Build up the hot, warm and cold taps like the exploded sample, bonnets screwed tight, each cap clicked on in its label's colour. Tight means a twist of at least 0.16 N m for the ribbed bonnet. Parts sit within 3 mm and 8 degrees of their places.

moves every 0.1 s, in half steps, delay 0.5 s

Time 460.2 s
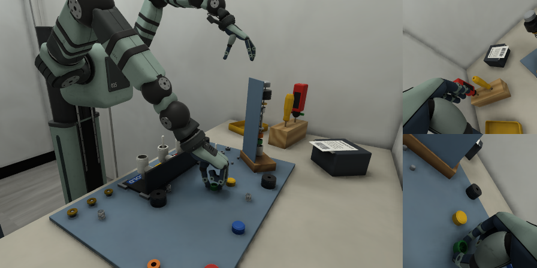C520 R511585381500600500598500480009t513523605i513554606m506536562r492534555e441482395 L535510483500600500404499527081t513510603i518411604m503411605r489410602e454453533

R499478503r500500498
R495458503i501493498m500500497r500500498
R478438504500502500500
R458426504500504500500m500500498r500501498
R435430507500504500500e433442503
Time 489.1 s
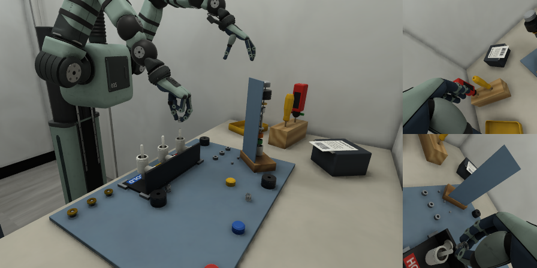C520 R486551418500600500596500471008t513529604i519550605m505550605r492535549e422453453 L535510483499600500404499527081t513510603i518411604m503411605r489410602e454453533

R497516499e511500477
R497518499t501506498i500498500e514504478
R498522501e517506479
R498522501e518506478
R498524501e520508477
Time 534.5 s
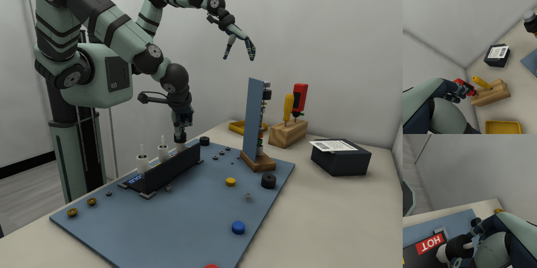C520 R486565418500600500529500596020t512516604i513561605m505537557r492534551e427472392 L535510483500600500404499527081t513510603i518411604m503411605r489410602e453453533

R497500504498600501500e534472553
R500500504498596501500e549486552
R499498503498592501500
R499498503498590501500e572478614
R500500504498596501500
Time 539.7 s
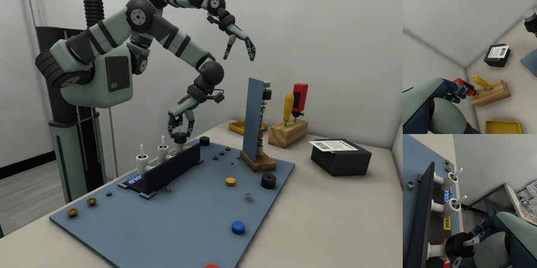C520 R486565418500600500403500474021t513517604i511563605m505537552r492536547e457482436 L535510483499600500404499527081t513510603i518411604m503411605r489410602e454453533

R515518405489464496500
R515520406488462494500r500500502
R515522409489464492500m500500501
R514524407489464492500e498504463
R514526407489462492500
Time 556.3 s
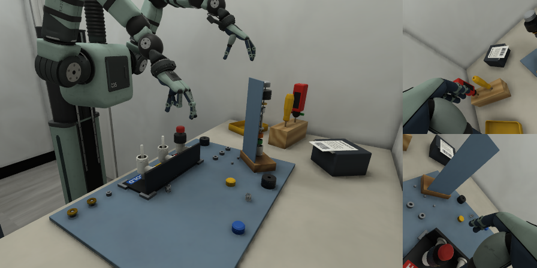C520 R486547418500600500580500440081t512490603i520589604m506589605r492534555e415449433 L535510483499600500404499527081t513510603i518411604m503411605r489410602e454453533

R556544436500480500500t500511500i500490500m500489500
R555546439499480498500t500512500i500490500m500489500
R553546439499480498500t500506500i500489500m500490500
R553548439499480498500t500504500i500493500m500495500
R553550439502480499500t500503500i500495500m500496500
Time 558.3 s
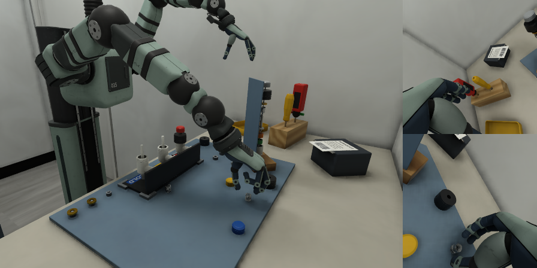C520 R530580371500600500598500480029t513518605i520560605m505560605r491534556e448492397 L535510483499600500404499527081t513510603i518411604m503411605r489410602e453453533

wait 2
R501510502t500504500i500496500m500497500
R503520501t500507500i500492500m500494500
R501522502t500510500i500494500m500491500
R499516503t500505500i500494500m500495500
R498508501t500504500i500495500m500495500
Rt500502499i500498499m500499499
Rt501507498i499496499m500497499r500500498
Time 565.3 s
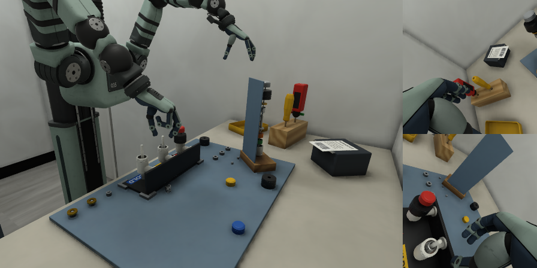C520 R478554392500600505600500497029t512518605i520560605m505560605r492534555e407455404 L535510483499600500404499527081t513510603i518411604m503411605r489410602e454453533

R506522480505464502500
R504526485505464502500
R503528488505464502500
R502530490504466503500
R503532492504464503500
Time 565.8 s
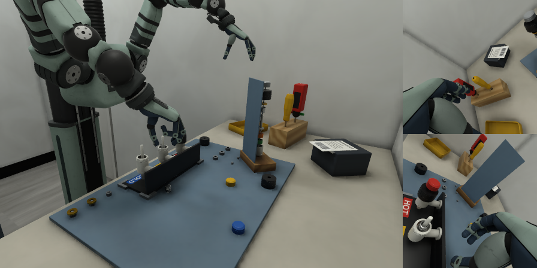C520 R480558384497599510595500531029t512518605i520560605m505560605r492534555e410464391 L535510483500600500404500527081t513510603i518411604m503411605r489410602e454453533

R503532496504464503500
R501532497504466505500
R500530500504466505500
R500532500502468504500
R500534500501478502500
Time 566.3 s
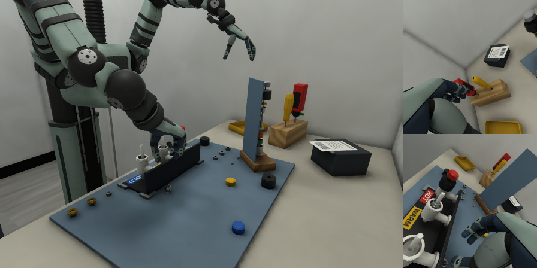C520 R481565379490599513579500561029t512518605i520560605m505560605r492534555e418476383 L535510483500600500404500527081t513510603i518411604m503411605r489410602e454453533

R499534503501486502500
R497520504
hold
R499498503
hold
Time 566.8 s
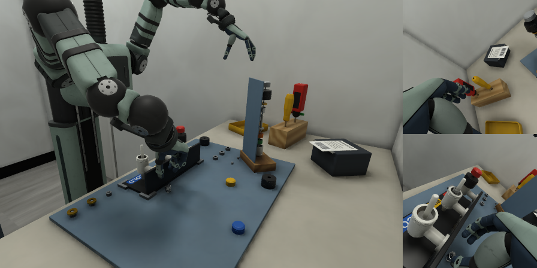C520 R482575378482598512555500584029t512518605i520560605m505560605r492534555e427490379 L535510483500600500404499527081t513510603i518411604m503411605r489410602e454453533

R499500503t500503500i500498500m500498500
R499510503t500507500i500495500m500495500
R498520501i500491500m500492500
R498522501t500506500i500495500m500495500
R499518503t500505500i500494500m500495500
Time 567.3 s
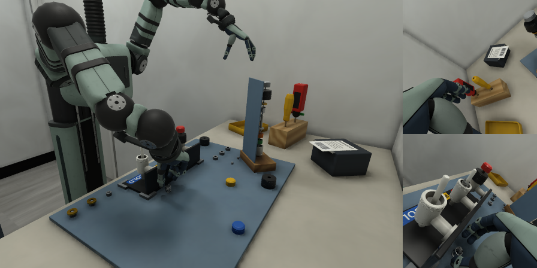C520 R482580378481597511549500587029t512518605i520560605m505560605r492534555e430494379 L535510483500600500404499527081t513510603i518411604m503411605r489410602e454453533

R499508503t500505500i500496500m500495500
Rt501504498i499497499m500497499
Rt501507498i499496499m500496499r500500498
hold
Rm500497499r500500497
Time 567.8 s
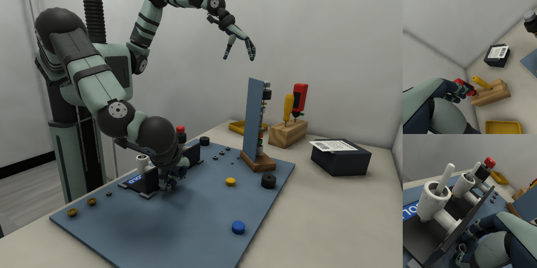C520 R482584378480597511549500587016t512525605i520553605m505553605r492534555e431497378 L535510483499600500404499527081t513510603i518411604m503411605r489410602e454453533

hold
Rt500506498r500500498
R497496504r500500498
R497480504
R497460504500502500500i499496499r500501498
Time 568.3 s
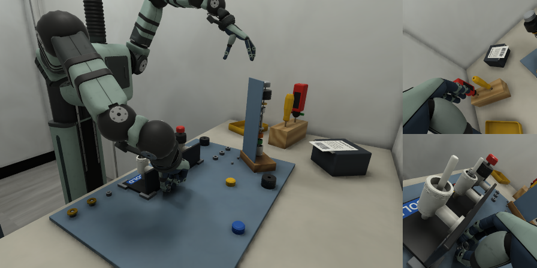C520 R482585378481597511550500587008t513529604i520550605m505550605r492534553e432498378 L535510483500600500404499527081t513510603i518411604m503411605r489410602e454453533

R495436503500508500500
R491418504500514500500
R482410509500520500500
R472410515500524500500i500497499r500501499
R457418521500524500500
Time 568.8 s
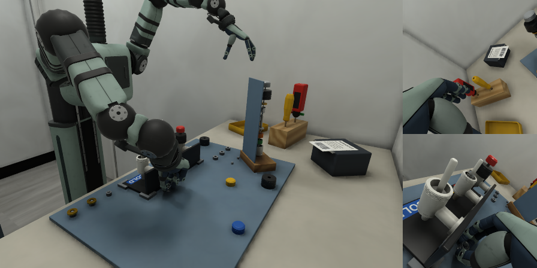C520 R482583378481597511550500587008t513529604i520550605m505550605r492534551e431497378 L535510483499600500404499527081t513510603i518411604m503411605r489410602e454453533

R446430526501522502500
R446452526501518502500
R453472522500512500500
R467490515500506500500
R482504509
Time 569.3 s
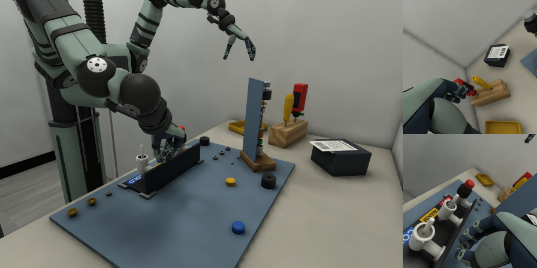C520 R479562379483598514562500578008t512529604i520549606m505550605r492535549e420480381 L535510483499600500404499527081t513510603i518411604m503411605r489410602e454453533

hold
hold
R497498504
hold
R497500504
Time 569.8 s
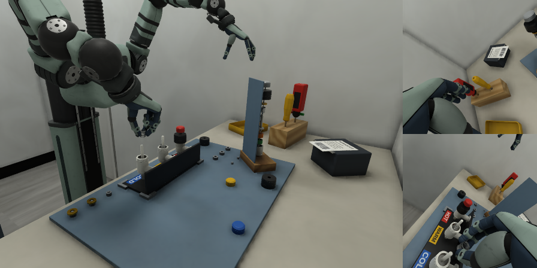C520 R466551384485598516573500568008t512529604i520549605m505550605r492536548e407466388 L535510483500600500404499527081t513510603i518411604m503411605r489410602e454453533

R499508503
R499518503
R498520501
R498516501
R497516504
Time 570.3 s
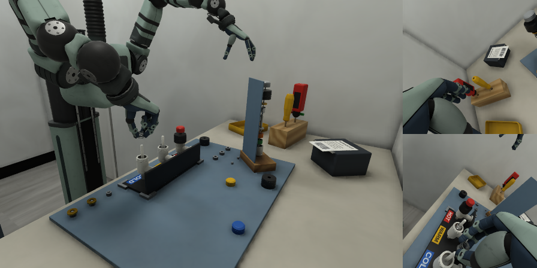C520 R465552384485597516573500568008t512529604i520549605m505550605r492536548e407466388 L535510483500600500404499527081t513510603i518411604m503411605r489410602e454453533

R497518504
R499520503
R499520503
R499520503
R499518503
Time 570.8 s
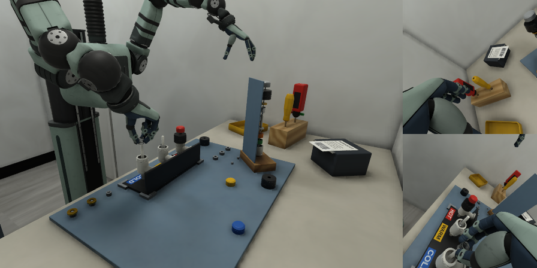C520 R465557384485597516573500568008t512529604i520549605m505550605r492536548e409467387 L535510483499600500404499527081t513510603i518411604m503411605r489410602e454453533

R498512501
R498506501
hold
hold
hold
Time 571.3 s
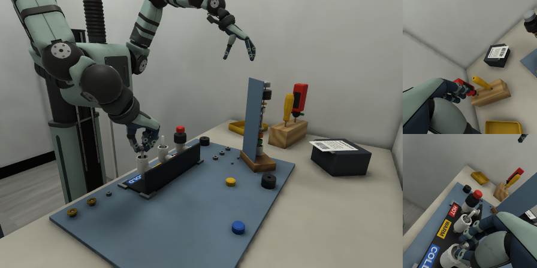C520 R465562384484597516573500569008t512529604i520549605m505550605r492536548e411469386 L535510483500600500404499527081t513510603i518411604m503411605r489410602e454453533

R497486504
R497472504
R497458504t500504499m500497498
R499452503t500503499i499498499
R499456503r500500501
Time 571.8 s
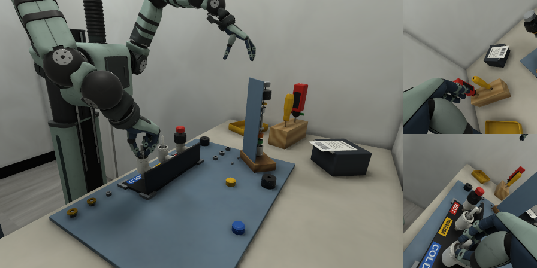C520 R465564384485597516573500569008t512529604i520549605m505550605r492536548e412470385 L535510483500600500404499527081t513510603i518411604m503411605r489410602e454453533

R499466503m500498499
R499482503
R499494503
hold
hold
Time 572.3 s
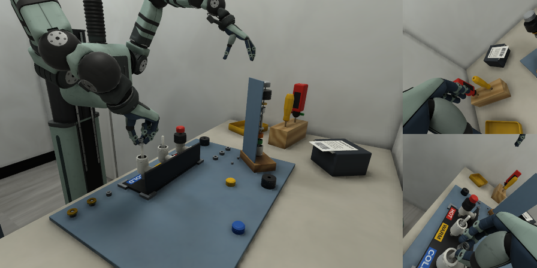C520 R465555384485597516573500568008t512528604i520549605m505549604r492536548e409467387 L535510483500600500404499527081t513510603i518411604m503411605r489410602e454453533

R499508503
R500518504e506512490
R500520504
R498516501
R498516501
R499520503
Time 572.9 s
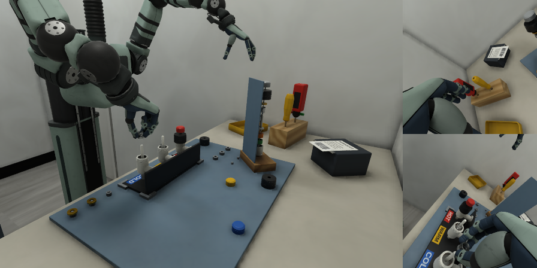C520 R465552384485597516573500569008t512528604i520549605m505550604r492536549e407465388 L535510483499600500404499527081t513510603i518411604m503411605r489410602e454453533

R499520503
R499520503
R499520503
R499518503
R499512503
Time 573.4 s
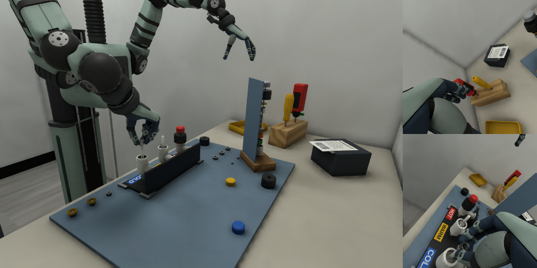C520 R465557384485597516573500569008t512528604i520549605m505550604r492536549e408468387 L535510483500600500404499527081t513510603i518411604m503411605r489410602e454453533

hold
R497500504
hold
hold
hold
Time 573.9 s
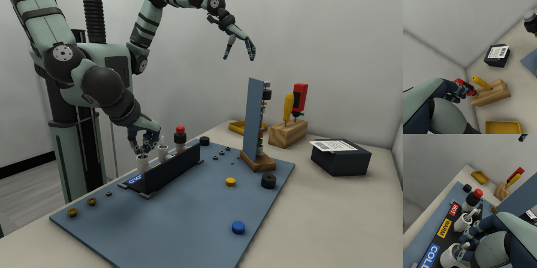C520 R466563384485597516573500569008t512528604i520549605m505550604r492536549e411470385 L535510483500600500404499527081t513510603i518411604m503411605r489410602e454453533

R499486503
R499472503
R499458503
R498452501
R496456502
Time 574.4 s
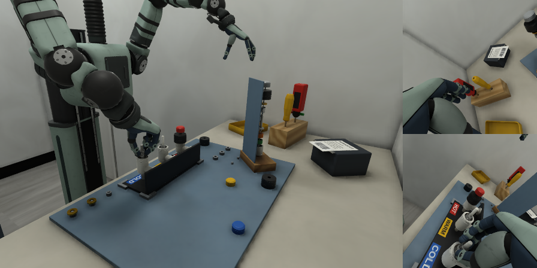C520 R465564385485597516573500569008t512528604i520549605m505550604r492536549e412471385 L535510483500600500404499527081t513510603i518411604m503411605r489410602e454453533

R497466504
R499482503
hold
hold
hold
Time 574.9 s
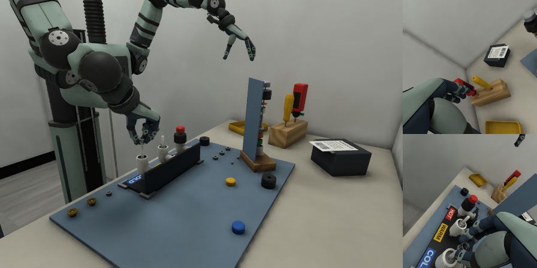C520 R466555384485597516573500568008t512528604i520549605m505550604r492536549e408467387 L535510483500600500404499527081t513510603i518411604m503411605r489410602e454453533

hold
hold
hold
R497498504
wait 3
R499508503
R499518503
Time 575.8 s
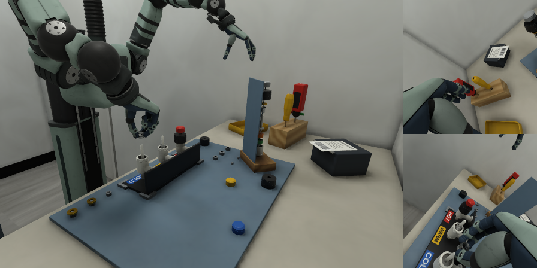C520 R465552385485597516573500569008t512528604i520549605m505550604r492536549e406466388 L535510483500600500404499527081t513510603i518411604m503411605r489410602e454453533

R499520503
R498518501
R498516501
R497518504
R499520503
R499520503
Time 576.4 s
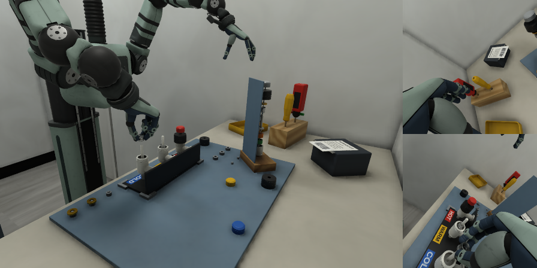C520 R465555385485597516573500569008t512528604i520549605m505550604r492536549e407466388 L535510483500600500404499527081t513510603i518411604m503411605r489410602e454453533

R499520503
R499520503
R499512503
R498506501
hold
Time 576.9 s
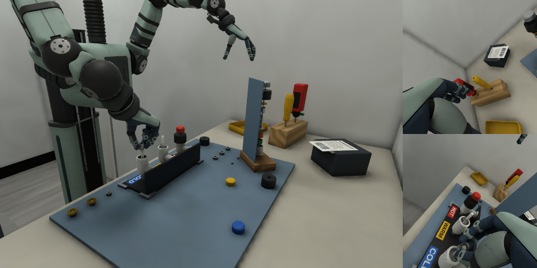C520 R465560385485597516573500569008t512528604i520549605m505550604r492536549e410469386 L535510483500600500404499527081t513510603i518411604m503411605r489410602e454453533

hold
hold
R497484504
R497470504
R497458504
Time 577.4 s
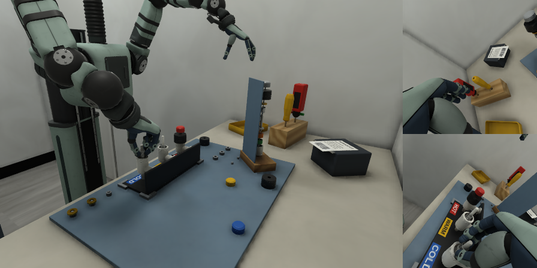C520 R465564384485597516573500569008t512528604i520549605m505550604r492536549e412471385 L535510483500600500404499527081t513510603i518411604m503411605r489410602e454453533

R499452503
R499456503
R499468503
R499482503
hold
hold
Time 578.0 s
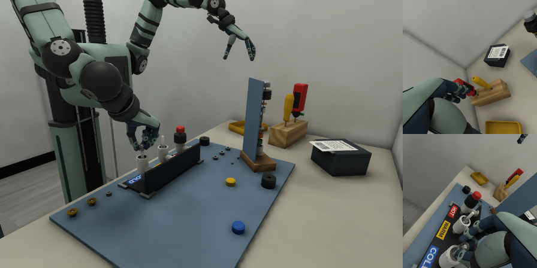C520 R465559385485597516573500569008t512528604i520549605m505550604r492536549e409468387 L535510483500600500404499527081t513510603i518411604m503411605r489410602e454453533

hold
R498508501
R498518501
R499520503
R497518504
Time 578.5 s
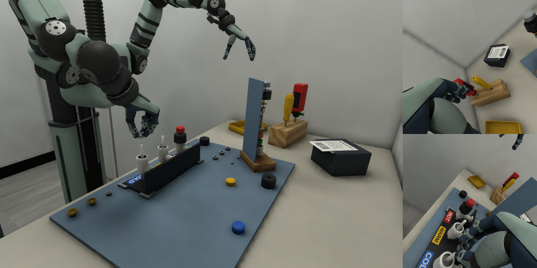C520 R465552385485597516573500568008t512528604i520549605m505550604r492536549e407466388 L535510483499600500404499527081t513510603i518411604m503411605r489410602e454453533

R497516504
R499518503
R499520503
R499520503
R499520503
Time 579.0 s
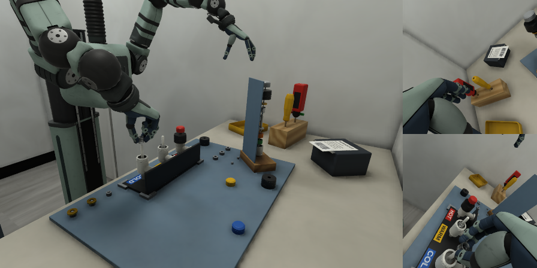C520 R465556385485597516573500569008t512528604i520549605m505550604r492536549e408467387 L535510483499600500404499527081t513510603i518411604m503411605r489410602e454453533

R499518503
R498512501t500505499m500499500
R498506501
R499500503
hold
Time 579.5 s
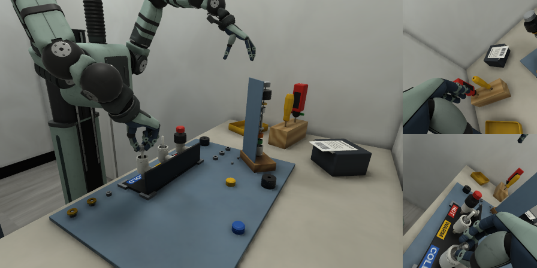C520 R465562385484597516573500569008t512528604i520549605m505550604r492536549e411469386 L535510483500600500404499527081t513510603i518411604m503411605r489410602e454453533

hold
hold
R499500503t500502500i500499500m500499500
Rt500499500i500499500m500499500
Ri500501500m500501500
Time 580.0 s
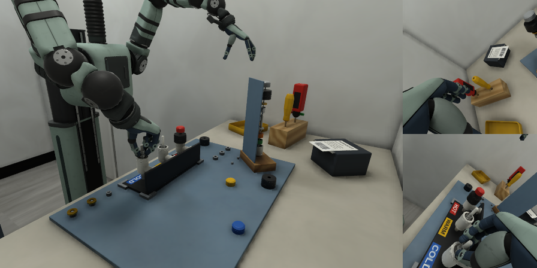C520 R465564385485597516573500569008t512529604i520549605m505550605r492536549e412471385 L535510483500600500404499527081t513510603i518411604m503411605r489410602e454453533

hold
Rt500499500i500502500m500502500
Ri500502500m500502500
Rt500495500i500505500m500505500
R496496502t501494500i500507500m500506500r500499503
R496478502r500499504
R499460503r500499504
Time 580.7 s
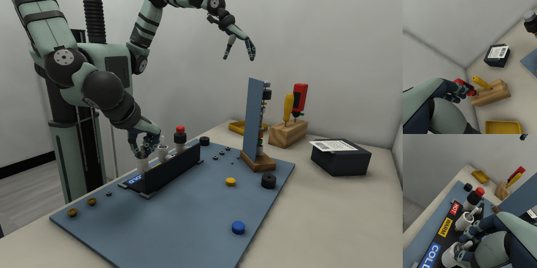C520 R465564385485597516573500569011t512527604i520550605m505551605r492536549e412471385 L535510483500600500404499527081t513510603i518411604m503411605r489410602e454453533

R499450503r500499503
R497454504r500499502
R497470504
Rr500500501
hold
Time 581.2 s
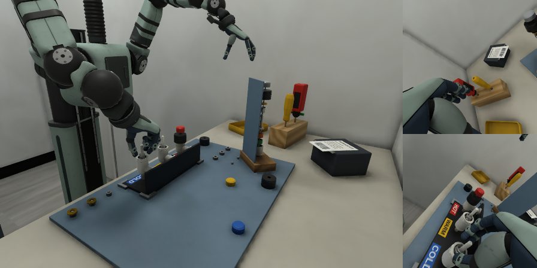C520 R465563384485597516573500569023t512522604i520557605m505557605r492535552e411470386 L535510483499600500404499527081t513510603i518411604m503411605r489410602e454453533

hold
hold
Rt500496501i500505501m500497498
Rt500487502i498515502m499486488
Rt500477500i495524500m499480474
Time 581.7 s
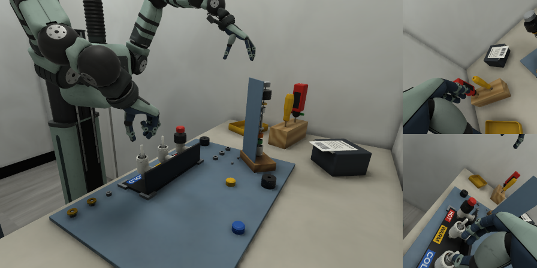C520 R465554385485597516573500568025t512521604i520558605m505558605r492534555e407466388 L535510483500600500404499527081t513510603i518411604m503411605r489410602e454453533

Rt501474498i496524498m500483467
Rt501481497i495516496m501494474
Rm501500484
Rt500496499i498503499m500500492
hold
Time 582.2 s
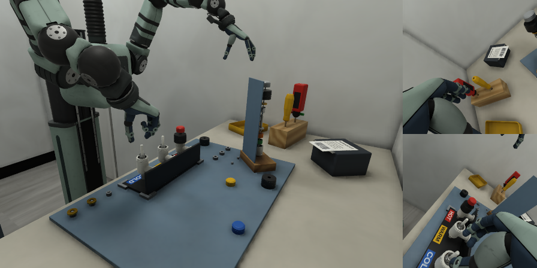C520 R465554385485597516573500569033t512513606i519568607m505548598r492534555e408466388 L535510483500600500404499527081t513510603i518411604m503411605r489410602e454453533

hold
R486492489t500506501i500492502
R472490473499504498500t500510501i500489501
R453506456497514493500t499512501i499490501
R438524443495522489500t499511500i499491500e471502490
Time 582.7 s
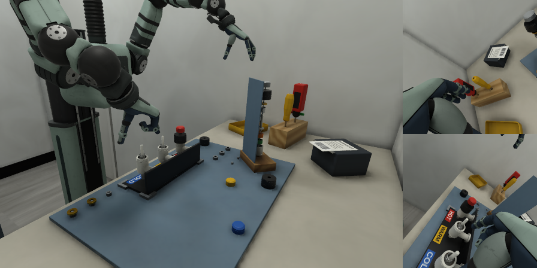C520 R465554385485597516573500569061t513490603i513589604m505537564r492534555e408466388 L535510483500600500404499527081t513510603i518411604m503411605r489410602e454453533

R432538437492526488500t500511500i500491500e489506490
R434546436490528487500t500510500i500490500e505514487
R435552438490528487500t500505500i500496500e513524481
R437554441490528489500t500503500i500496500e511534473
R441558446490528489500t501500500e508542465
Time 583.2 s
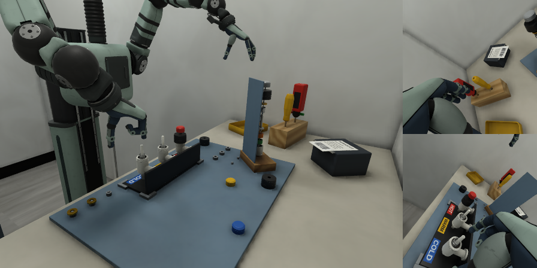C520 R458555377489598516578498563044t513500605i513578605m505537563r492534555e403466387 L535510483499600500404499527081t513510603i518411604m503411605r489410602e454453533

R448562451489526490500t501505500i501493500m500500498r500500499e500546462
R465556468493518494500t500501500i500499500m500500499r499500500e494544468
R482546486496508497500t500503500i500497500r499500500
R495526498t499499500i499502500m500500501r500500501
hold
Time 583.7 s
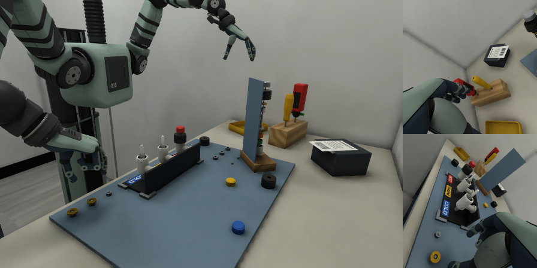C520 R441568359504600508591493541029t512511605i513568605m505537563r492534555e403471382 L535510483499600500404499527081t513510603i518411604m503411605r489410602e454453533

Ri500502500
hold
R497500504t500502500i500498500
R497508504t500506500i500494500
R498514505t500509500i500491500
